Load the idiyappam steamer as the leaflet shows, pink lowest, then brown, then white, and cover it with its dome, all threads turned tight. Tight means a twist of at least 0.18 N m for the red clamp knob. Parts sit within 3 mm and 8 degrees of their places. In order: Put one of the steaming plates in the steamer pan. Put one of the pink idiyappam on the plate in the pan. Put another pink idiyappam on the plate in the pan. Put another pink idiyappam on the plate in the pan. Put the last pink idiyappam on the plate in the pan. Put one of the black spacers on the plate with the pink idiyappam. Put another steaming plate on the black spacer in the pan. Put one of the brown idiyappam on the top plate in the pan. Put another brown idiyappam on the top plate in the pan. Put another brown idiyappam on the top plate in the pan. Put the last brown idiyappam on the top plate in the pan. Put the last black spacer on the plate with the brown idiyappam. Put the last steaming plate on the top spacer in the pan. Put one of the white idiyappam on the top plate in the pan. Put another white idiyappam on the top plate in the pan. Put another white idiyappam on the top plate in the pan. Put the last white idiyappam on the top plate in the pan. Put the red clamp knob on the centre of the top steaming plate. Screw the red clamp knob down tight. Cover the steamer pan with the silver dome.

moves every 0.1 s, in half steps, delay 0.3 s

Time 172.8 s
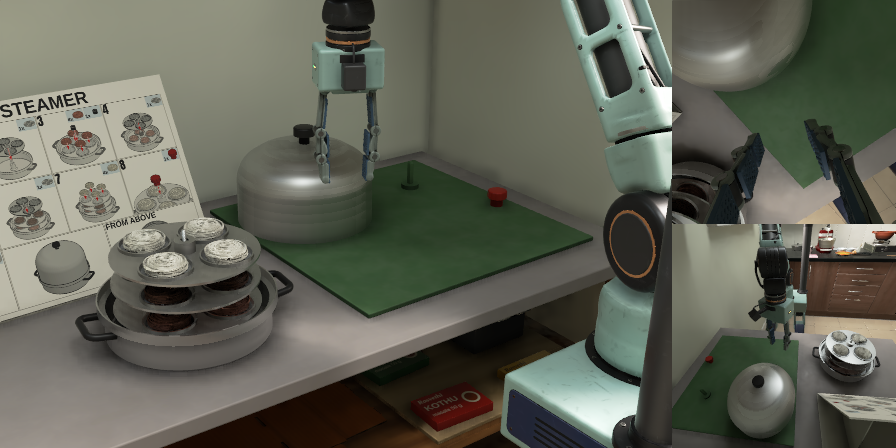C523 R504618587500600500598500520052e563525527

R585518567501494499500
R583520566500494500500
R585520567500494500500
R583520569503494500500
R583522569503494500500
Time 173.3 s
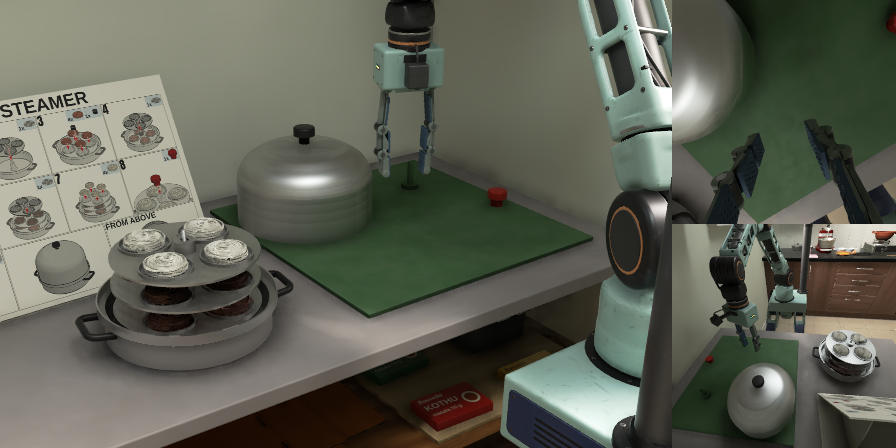C523 R527622605500600500597500525052e572528534

R583524566
R583524566501496499500
R583524569501494499500
R580522566500494500500e534546543
R570520557500494500500e532544536
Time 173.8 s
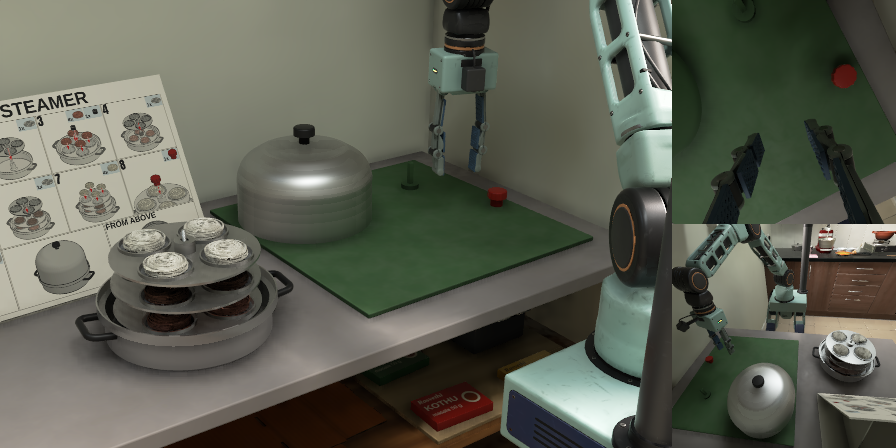C523 R550628623500600500596500529052e580534543

R555516543503494500500
R530508524
hold
hold
hold
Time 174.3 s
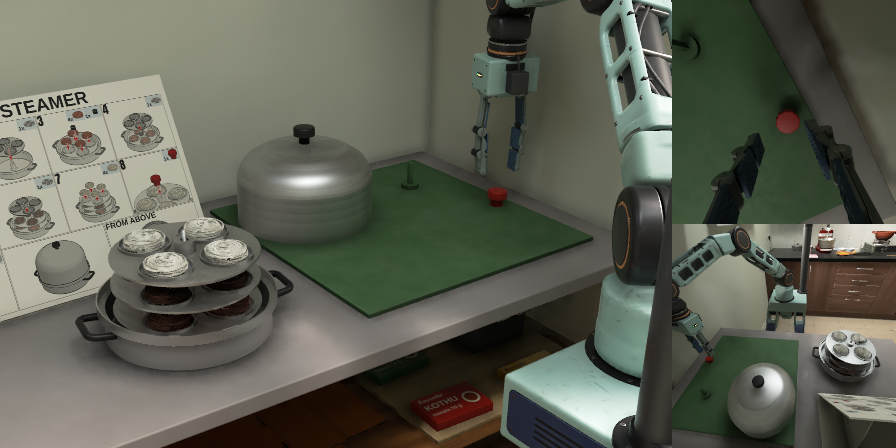C523 R568633637500600500594501535052e588546554

R499526501
R497550500
R499554499
R499540499500500500500
R499528499
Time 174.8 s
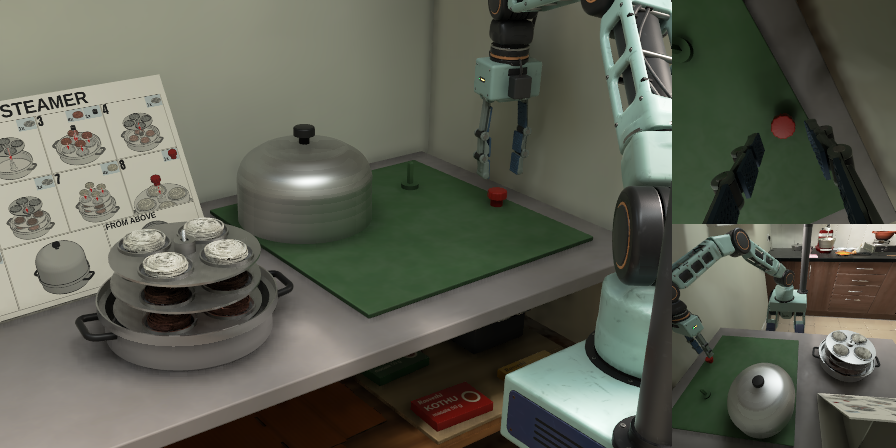C523 R569637639500600501594500535052e588547555

R500520500
hold
hold
R500500500
R500500500500500500473
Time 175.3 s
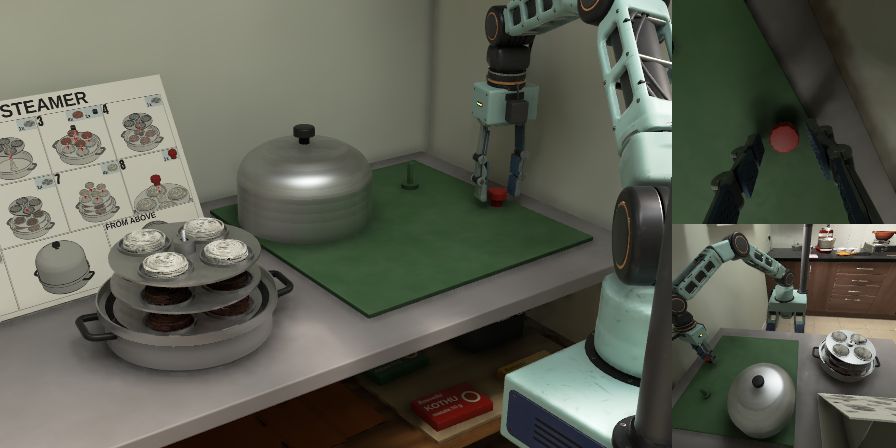C523 R569646638500600500594500535052e588550557

hold
hold
hold
hold
hold
R500500500500500500492
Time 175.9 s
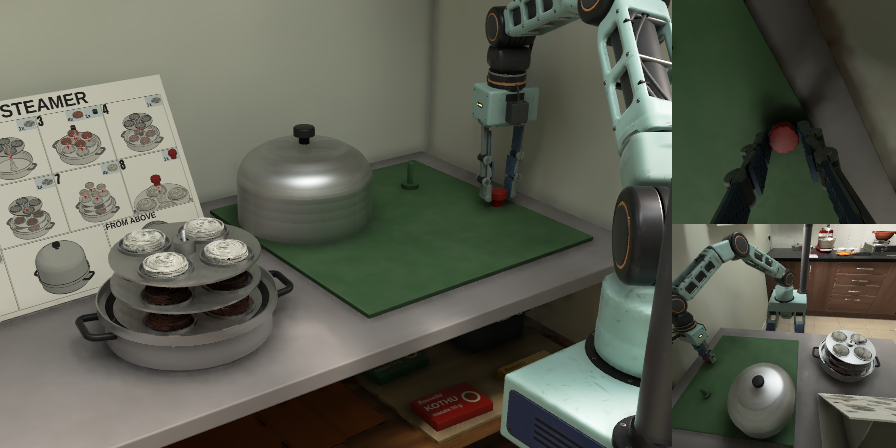C523 R569646638500600500594500535033e588550557

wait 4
R499472499
R493446493
R470434473500496500500
R445444451500494500500
R427458435499492499500
R421472430499490499500
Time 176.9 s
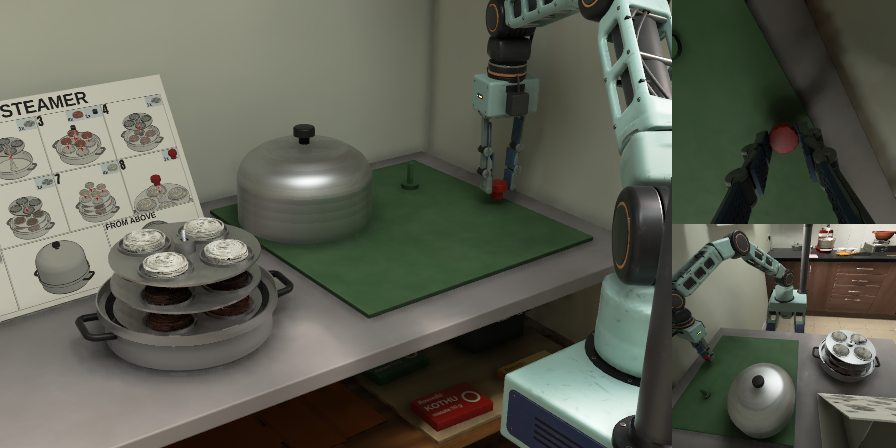C523 R569642638500600500594500535032e588547555

R418480427497490500500
R419480428499490501500e482466463
R419480428499490501500e484470464
R418478427497490500500
R418478427499490499500
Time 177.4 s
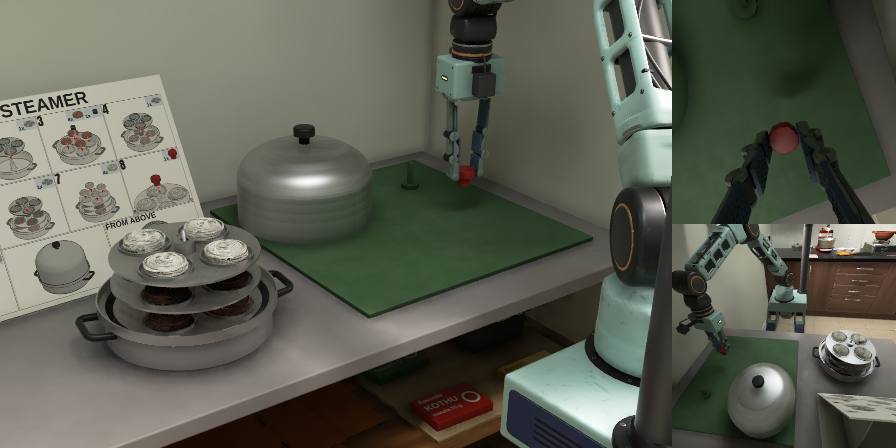C523 R550630621501600501591499542032e581534543

R419480428500490500500
R419478425499490501500
R421478427499490501500
R421480430499490501500
R421480430499490499500
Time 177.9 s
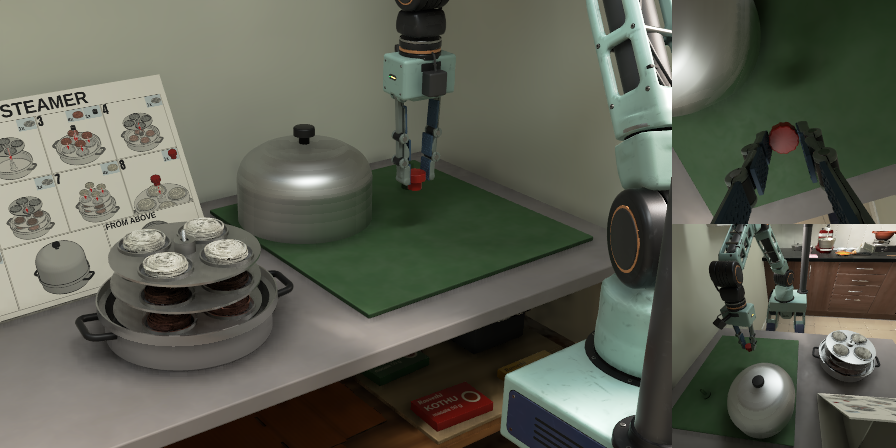C523 R527624602500600501586499551032e575527533

R419480428499490499500
R419480428500490500500
R418478427499490501500e477500487
R419478428499490501500
R419480428499490501500
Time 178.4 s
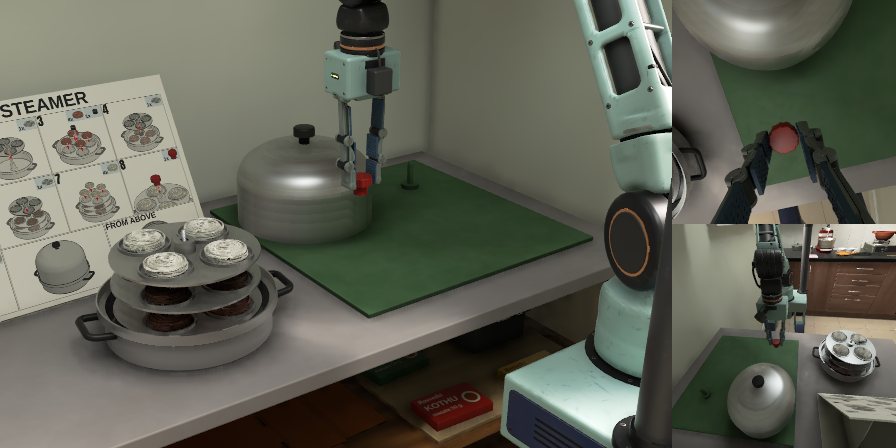C523 R505618582501600500581499559032e567523526

R418480427500490500500
R419480428500490500500
R419482428499490501500
R418482427499490501500
R419484428500490500500
